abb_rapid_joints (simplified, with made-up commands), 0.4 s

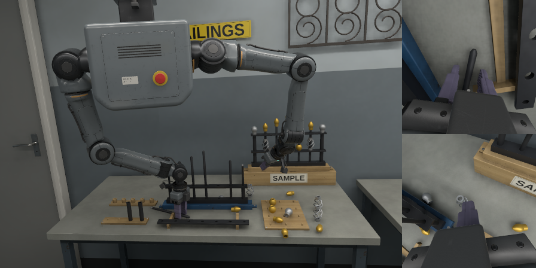R joints -25 84 -53 92 29 13 67, 281 -515 938, 66 29 -69, 41 -91 0, 0. L joints 9 -2 -71 63 -15 -68 -43, 214 -92 775, 2 3 -100, -79 62 0, 36. Torso joints 637. Base. Camera -1088 -66 1468, 97 -11 -24, -12 -99 -6
T_ROB_R: MoveAbsJ [-24.8,84.4,-52.9,91.8,29.4,13.3,66.6], v10, fine, tool0;
T_ROB_R: g_MoveTo 0.0;
T_ROB_L: MoveAbsJ [8.7,-2.3,-70.6,62.9,-15.4,-68.4,-43.4], v10, fine, tool0;
T_ROB_L: g_MoveTo 35.9;
Set_torso [637.5];
Set_base [0.0,0.0,0.0];

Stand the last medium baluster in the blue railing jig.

T_ROB_R: g_MoveTo 0.1;
T_ROB_L: MoveAbsJ [8.7,-2.2,-70.6,62.9,-15.4,-68.4,-43.4], v10, fine, tool0;
T_ROB_L: g_MoveTo 0.0;
Set_base [-0.1,0.0,0.0];
